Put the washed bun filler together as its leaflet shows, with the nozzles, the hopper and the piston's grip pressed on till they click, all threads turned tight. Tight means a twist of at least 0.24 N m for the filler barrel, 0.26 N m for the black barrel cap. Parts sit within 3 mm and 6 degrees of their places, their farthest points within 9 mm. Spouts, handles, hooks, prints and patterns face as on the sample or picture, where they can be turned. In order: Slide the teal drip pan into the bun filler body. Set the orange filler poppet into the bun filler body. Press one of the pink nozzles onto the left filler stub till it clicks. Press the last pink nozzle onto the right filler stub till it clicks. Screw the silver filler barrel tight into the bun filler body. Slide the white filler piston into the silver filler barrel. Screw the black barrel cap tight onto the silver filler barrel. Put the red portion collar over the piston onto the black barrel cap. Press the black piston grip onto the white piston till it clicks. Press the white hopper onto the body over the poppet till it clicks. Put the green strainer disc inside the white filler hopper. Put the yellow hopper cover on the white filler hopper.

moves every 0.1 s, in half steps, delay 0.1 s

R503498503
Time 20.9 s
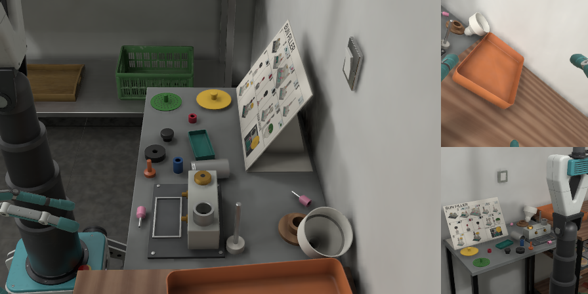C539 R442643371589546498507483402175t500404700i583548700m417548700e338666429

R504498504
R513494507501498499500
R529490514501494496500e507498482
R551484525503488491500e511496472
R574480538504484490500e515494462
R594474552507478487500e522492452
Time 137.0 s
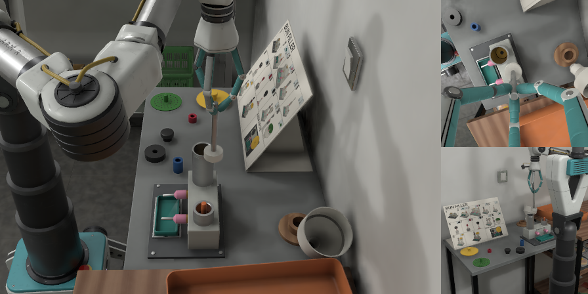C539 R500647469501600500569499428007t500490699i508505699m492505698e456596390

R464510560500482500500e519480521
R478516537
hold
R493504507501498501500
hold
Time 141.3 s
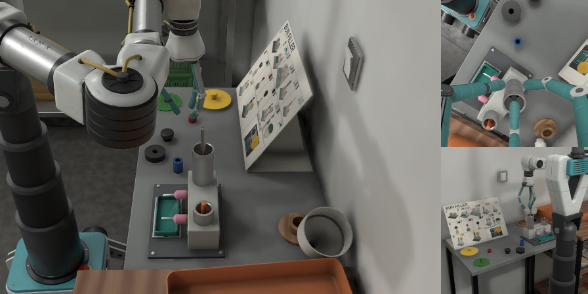C539 R484668492502600500598498521034t500476699i520512699m480512699e466601403

R453560557499368501500t500486500i513507500m487508500
R454562556499368501500
R456564554499368501500e518524542
R457566553500366500500e516520541
R458568552500366500500
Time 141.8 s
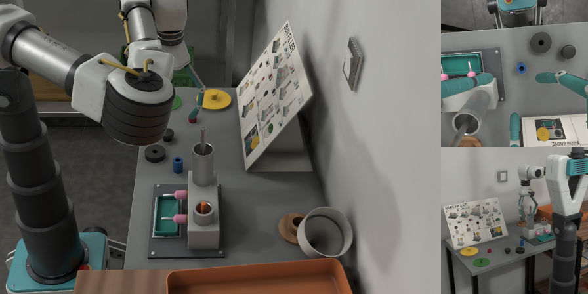C539 R475680503501600499546500589072t500458699i537521699m463522699e470608412

R458570549500366500500
R460572547500368500500
R461572546500368500500
R464574546500368500500
R467576543500368500500e515510551
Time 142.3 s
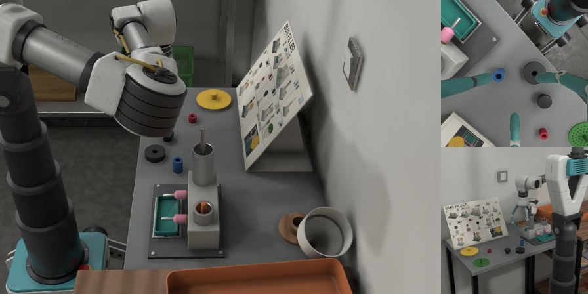C539 R468694512500600500460500592073t500458699i537521699m463522699e473612422

R468578539500368500500
R471578533500372500500
R475578529500382500500
R481576523500408500500
R486570517500436500500
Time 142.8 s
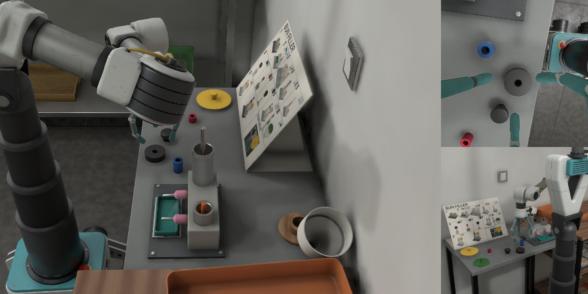C539 R462710519500600500404500529073t500458699i537521699m463522699e476614432

R490550510500464500500
hold
hold
hold
hold
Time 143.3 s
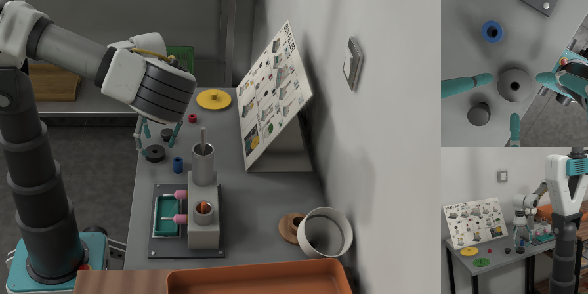C539 R460719521500600500400500500073t500458699i537521699m463522699e476617436

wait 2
R499514501501500499500
R499530501t500502500i498499500m502498500
R499542501t500503500i496498500m504497500
R499542501499502499500t500508499i490494499m510494499
R497530500t500504500i497498500m503498500
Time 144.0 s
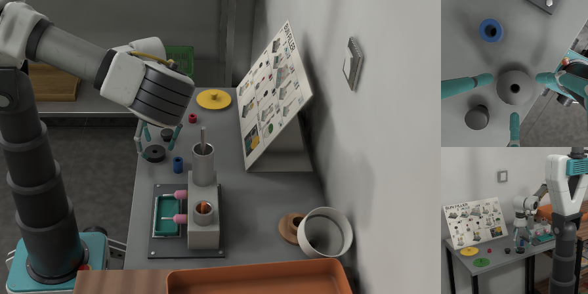C539 R460723521500600500400500500069t500459699i535520699m465520699e476619436

R497516503500500500500t500507500i495497500m505497500
Rt500510501i493496501m503498501
Rm508495501
Rt500503499i494496498m507496498
Rt500508497i486490495m516490495
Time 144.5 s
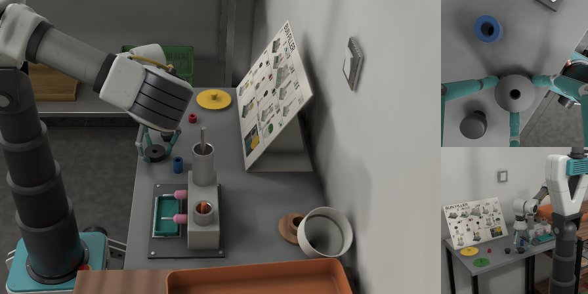C539 R460726521500600500400500501055t500468700i529518700m470518700e475622437

Rt500514495i479486493m523487492
Rt500516496i479488494m521489494
hold
Rt500515497
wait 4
R499500501
hold
hold
R499472499499498499500
R503440494499494499500
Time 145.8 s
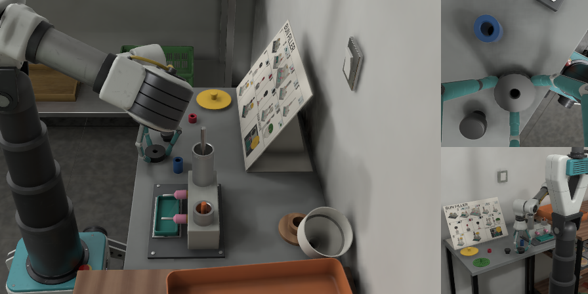C539 R460727521500600500400500501053t500467699i529516699m472516699e475622437

R511402486500482497500
R521380473500468500500
R530370460500456500500
R537366450499450501500
R544368443499446501500
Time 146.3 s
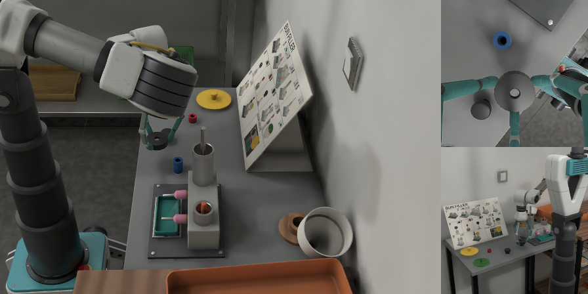C539 R463710518501600500401501487053t500467699i529516699m472516699e477610432

R548370436499444501500e486378425
R553374431497444500500
R555376428499444499500
R558380425499444499500
R560384421499444501500i478490494
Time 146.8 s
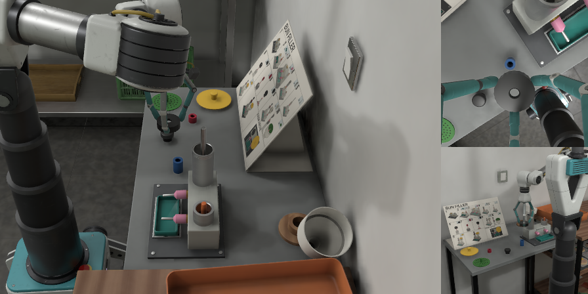C539 R473686505501600500412501452053t500467699i529516699m472516699e475587417

R564390417499444501500
R566398414499444501500
R571414410499446499500
R569436411499450499500e445472433
R557476427497462500500
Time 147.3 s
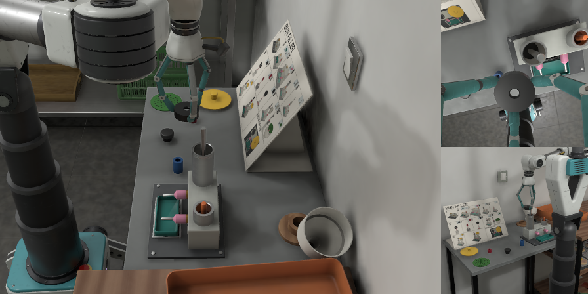C539 R486665488500600500435500424053t500467699i528517699m472516699e464574401

R539510448499476501500
R521522473
R508518489499494499500t500514497i479488494m521490494
R501506499
hold
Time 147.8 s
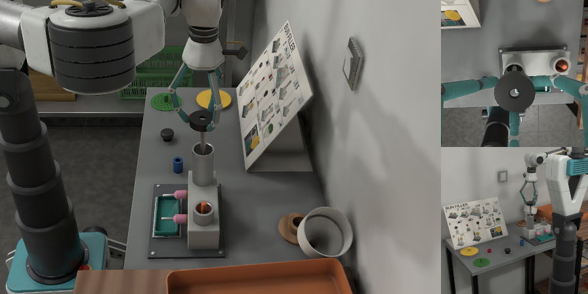C539 R494664478500600500449500414053t500467699i529517699m472516699e460574395

hold
hold
R497508503501500499500
R497518503504500499500
R497524503506500497500
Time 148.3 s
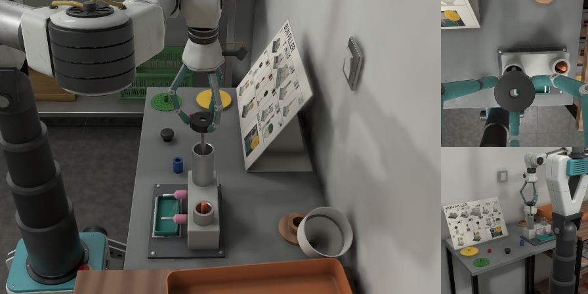C539 R494665478501600500450500413053t500467699i529516699m472516699e460574395

R497526500506502497500
R499522501504502496500
R499518501
R497516503
R497516503
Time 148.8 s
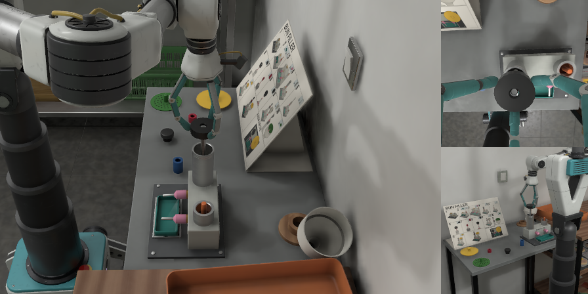C539 R494670478502600503449504414053t500467699i529516699m472516699e459578393

hold
hold
hold
hold
R497510503
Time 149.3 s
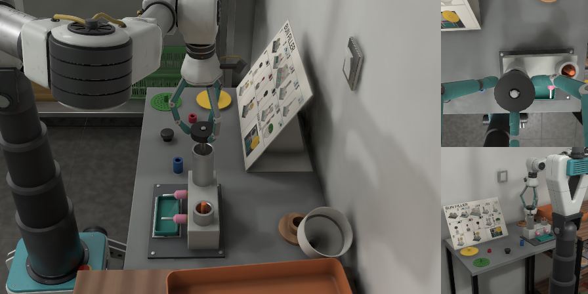C539 R494672478503600503449504414053t500467699i529516699m472516699e459579393

R497522503
R497538503
R497546503
R497544503
R497536503e503512503
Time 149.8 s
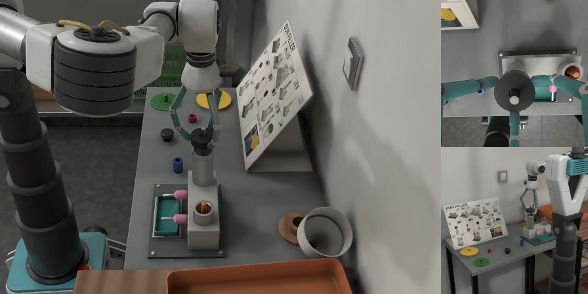C539 R494678478503600503449504414053t500467699i529516699m472516699e460582394

R497526503i478490494m521491494e501506501
R497518503e500504500
R496514501e497510497
hold
R497500503
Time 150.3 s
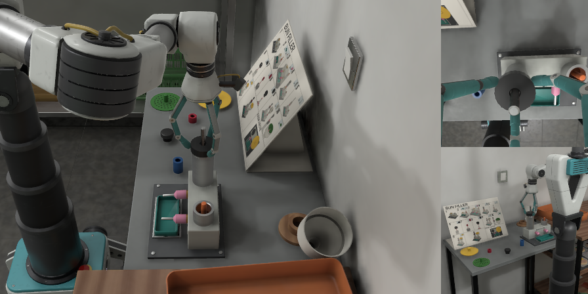C539 R494683478503600503449504414053t500468698i529517699m472517699e461583395

hold
hold
R497500503501542501500i476488493m521489494
R497500503503588503500
R497500503503624506500t500514497m522488494e497512492
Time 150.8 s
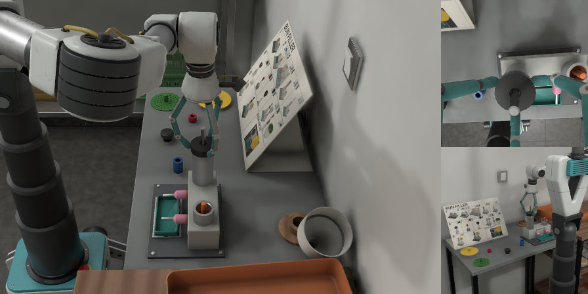C539 R494683478503600503442504419053t500468698i529517699m473517699e460584395

R497500503503640506500
R497500503503646506500
R497500503501648504500e500512497
R496500501501650504500
R497500503501650504500
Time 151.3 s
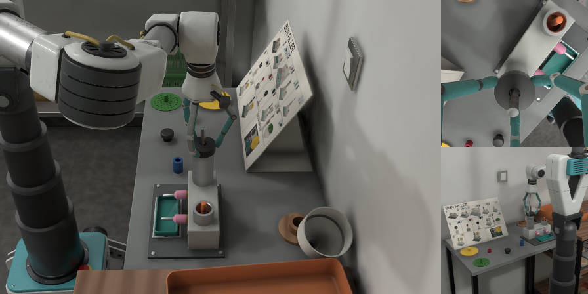C539 R494683478502600502400502498053t500468698i529516699m473517699e460587394

R497500503503650506500i475490493
R496500501504648504500e496510496
R496500501504648504500
R494500503503648503500
R496500504501650504500
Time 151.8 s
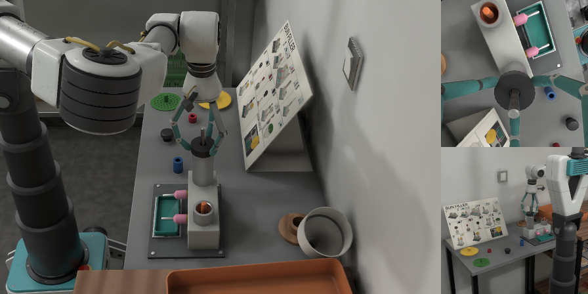C539 R495683478502600502444500583053t500468698i528517699m472516699e460589394

R496502504501650504500
R496502504503650506500e496514496
R496502504503648503500
R496502504503648503500
R496502504503648503500i478488493m524490493
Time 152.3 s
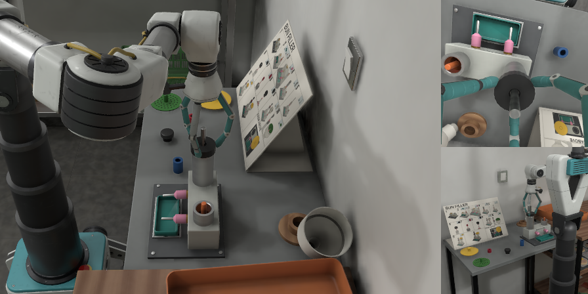C539 R494683478501600501539499592052t500468698i527517699m472516699e460591395

R496502504503648503500e494512494
R497502503501650501500
R496502504501650501500
R497502506501650501500
R499502504501648501500e494514494
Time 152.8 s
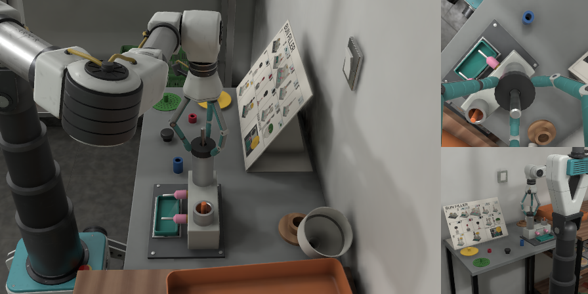C539 R494683478501600500598499518052t500468698i528517699m472517699e460594395

R499502504501648501500
R499502504501648501500
R497502503500648500500
R497502503500650500500e493512493
R497502503500642500500i476487493m523490493
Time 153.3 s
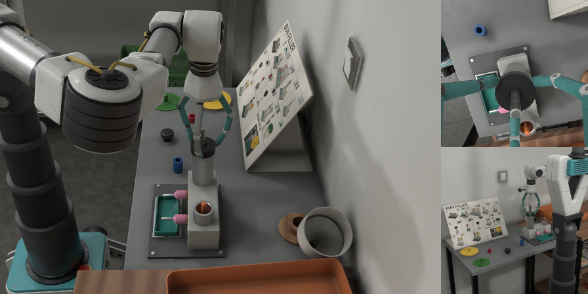C539 R494683478500600500569500428052t500469698i529517699m472517699e460597395

R497502503500606500500
hold
Ri476488494m522489494
hold
hold
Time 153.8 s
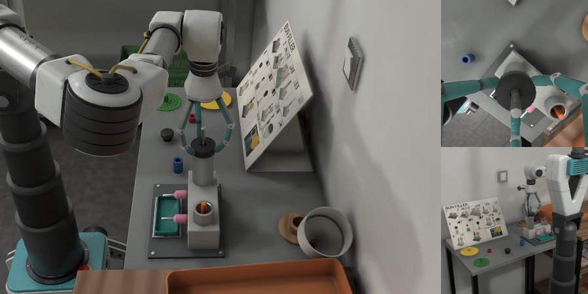C539 R494683478500600500520500402052t500469698i529517699m473517699e460598395

hold
R499498501
Rt501513498i475489493
hold
hold
R499498501500500500500t501513497i474488492
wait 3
Rt501512497i476489493m521489494
R497500503t500506499i488495498m510495498
R499502501499498499500t500499500i500500501m500501500
R497502503500496500500i501501500m499501500
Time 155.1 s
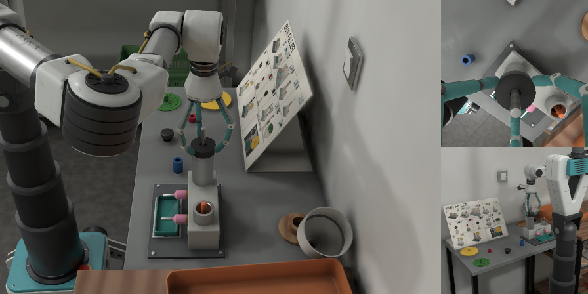C539 R494683478499600500520500402053t500468698i529517699m473517699e460598395

R499502501500486500500t500498500i501501500m499501500
R499500501500450500500t500498500i501501499m499501500
R499500501500406500500t500497500i502501500m498502500
R499500501500370500500t500494500i505502500m495503500e499488496
R497498503500350500500i504501500
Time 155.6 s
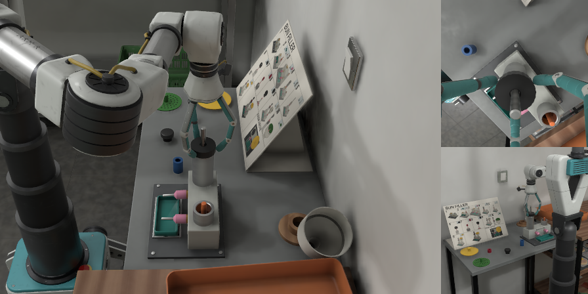C539 R494684478499600500547500412060t500465699i532519699m470519699e460598395

R497498503500342500500t500496501i502500500m497501501
R497498503500338500500e500484497
R499498501500336500500
R499496501500334500500m500499500
R499498501500334500500e499484496
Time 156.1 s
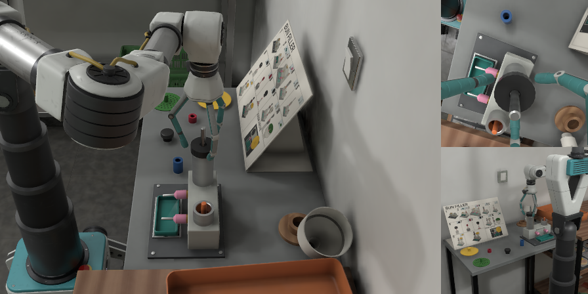C539 R494684478500600500600500498068t500460699i535520699m466521700e460595395

R497498503500336500500
R499498501500336500500
R497498503500336500500e499484496
R499498501500336500500
R497498503500336500500
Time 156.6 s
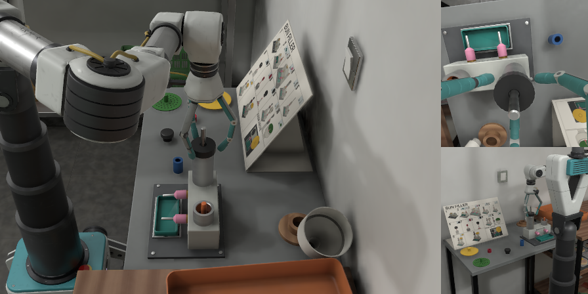C539 R494684478500600500547500588068t500460699i535520699m465520700e461593395

R497498503500336500500e501486501
R499498501500334500500
R499498501499334499500
R499498501499336499500e500486500
R497496503500336500500
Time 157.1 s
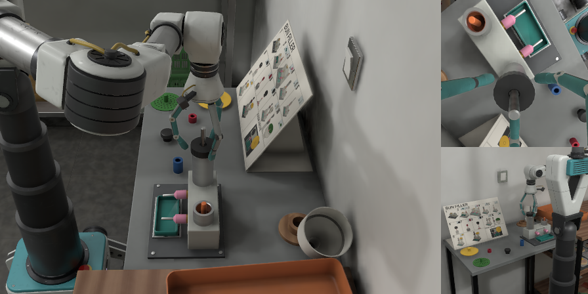C539 R494684478500600500443500582068t500460699i535520699m465520700e461590396

R497498503500336500500
R497498500500336500500e500484497
R497498500500336500500
R499498501500336500500
R497498503500334500500t500503500i498499500m503498500e499486496
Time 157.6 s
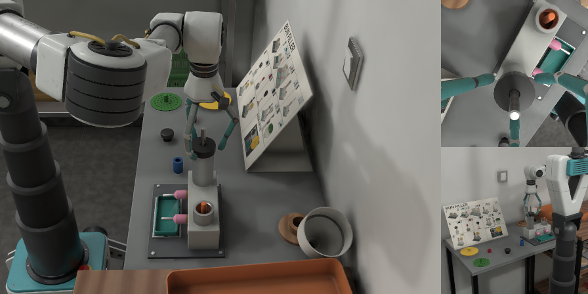C539 R494684478500600500401500487068t500460699i535520699m465520700e462587396

R497498503500334500500t500508500i493496500m507496500
R499498501500342500500t500512500i490494500m510494500
R499498501500384500500t500512500i490494500m510494500
R499498501500432500500t500503499i497498499m505498499
Rt500509497i488492497m514493496
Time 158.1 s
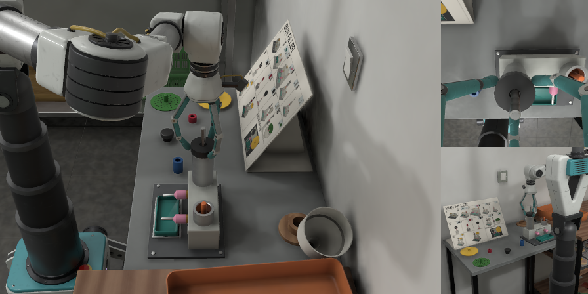C539 R495684478500600500456500410055t500467700i529518700m470517701e462585397

Rt500516495i480487493m523488492
Rt500518495i478486493m524487492
Rm523488493
R499496501500508500500i479487494
R499496501500546500500e497498497
R499496501500590500500
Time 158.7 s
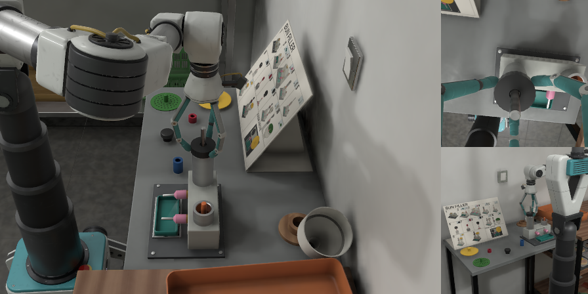C539 R494684478500600500462500407053t500468699i529517699m472516699e462585397

R499496501499626499500
R499496501500642497500
R497496500500650497500e496508493
R497498500501652499500
R497496500500654500500
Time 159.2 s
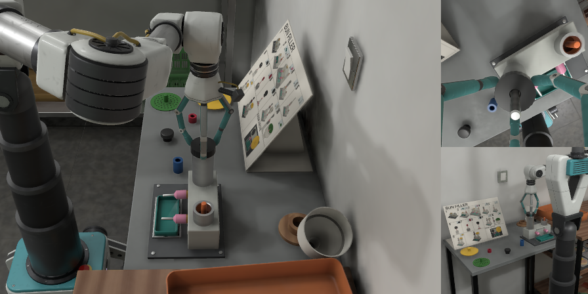C539 R495684478500600500410500457053t500468699i529517699m472517699e462587396

R497496500500654500500
R496496501500654500500e496514496
R496496501500654500500
R496496501500652500500
R496496501500652500500e497508497
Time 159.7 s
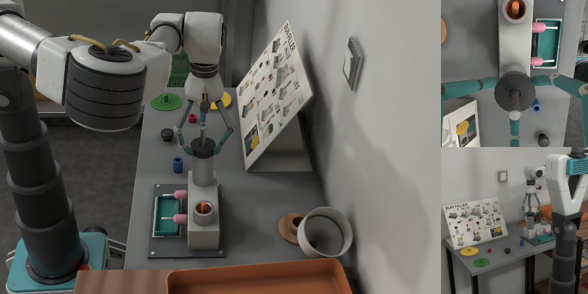C539 R495684478500600500416500555053t500468699i529517699m472517699e461589396

R496496501500654500500
R496496501499654499500
R497496503500654500500
R497496503500654500500e496512496
R497496503501654499500
